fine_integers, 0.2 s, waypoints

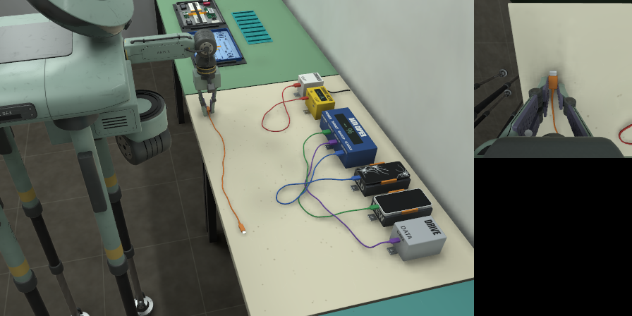R 459 339 18, 0 0 -100, 100 -1 0, 15. Base. Camera 225 -994 972, 18 73 -66, 97 -24 0
45872,33883,1774,22270,22157,-9,1469,0,0,0

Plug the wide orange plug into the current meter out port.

45854,33877,2162,22380,22058,132,0,-49,8,2
